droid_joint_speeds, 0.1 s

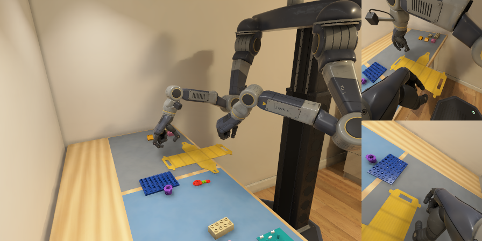R joints -19 30 23 76 -5 -82 2, 546 -145 838, -27 15 -95, 96 -5 -28, 30, tips 16 16 107, 16 78 107, 6 43 74, -10 40 66, -22 39 59. L joints 53 38 -100 112 49 -68 29, 319 -9 888, -40 -22 -89, -76 62 19, 3, tips 15 -34 125, 16 -60 125, 6 -44 74, -10 -40 66, -22 -39 59. Torso joints 628. Base. Camera 824 698 1263, -35 -88 -33, -92 39 -5

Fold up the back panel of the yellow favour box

[0.03, 0.21, -0.01, -0.30, -0.03, -0.03, 0.05, 0.69, 0.000, 0.000, 0.000, 0.000, 0.000, 0.000, 0.000, 0.000, 0.000, 0.000, 0.000, 0.000, 0.000, 0.000, 0.000, -0.02, -0.32, -0.29, -0.34, -0.19, 0.36, -0.04, 0.97, 0.000, 0.000, 0.000, 0.000, 0.000, 0.000, 0.000, 0.000, 0.000, 0.000, 0.000, 0.000, 0.000, 0.000, 0.000, 0.000, 0.000, 0.000, 0.00]
